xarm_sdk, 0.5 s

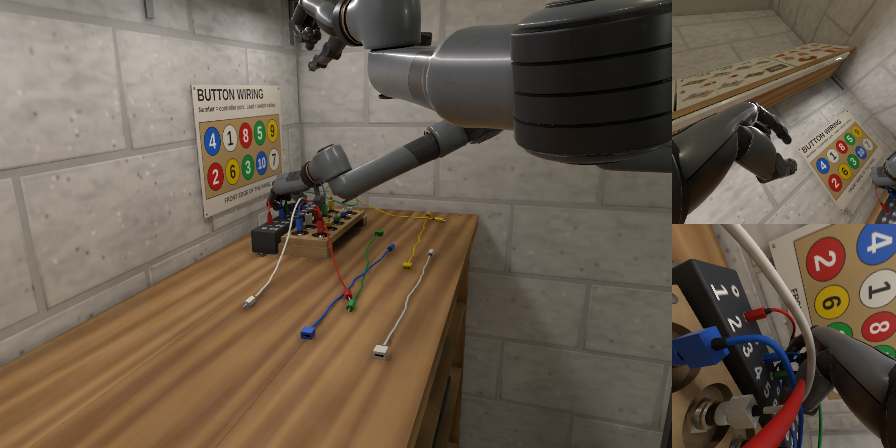R 806 -201 933, 36 -49 -79, 93 28 24, 0, tips 12 36 108, 25 56 110, 6 45 63, -14 43 56. L 542 120 1290, 71 -42 -57, -49 30 -82, 12, tips 16 -27 124, 25 -66 125, 6 -44 75, -13 -40 67. Base. Camera 153 840 1226, 42 -87 -27, -90 -43 -2
right.set_servo_cartesian([805.8, -201.3, 932.9, 163.0, 34.0, 97.3])
right.set_gripper_position(0)
right.move_thumb(12.1, 35.7, 107.6)
right.move_index(24.7, 56.0, 110.2)
right.move_middle(5.6, 44.8, 62.8)
right.move_ring(-13.6, 42.7, 56.1)
left.set_servo_cartesian([541.7, 120.4, 1290.3, -125.0, 0.3, -120.7])
left.set_gripper_position(106)
left.move_thumb(16.4, -26.6, 123.8)
left.move_index(25.3, -66.3, 124.7)
left.move_middle(5.6, -43.8, 74.9)
left.move_ring(-13.1, -40.4, 66.8)
base.move(0.0, 0.0, 0.0)

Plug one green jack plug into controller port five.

right.set_servo_cartesian([803.3, -200.5, 921.5, 163.0, 34.0, 97.3])
right.set_gripper_position(3)
right.move_thumb(19.6, 50.1, 99.9)
right.move_index(23.8, 40.4, 100.2)
right.move_ring(-13.4, 42.4, 56.5)
left.set_servo_cartesian([543.2, 120.2, 1289.6, -125.1, 0.2, -120.7])
left.set_gripper_position(108)
left.move_index(25.5, -66.3, 124.7)
left.move_middle(5.6, -43.7, 75.5)
left.move_ring(-13.2, -40.6, 66.9)
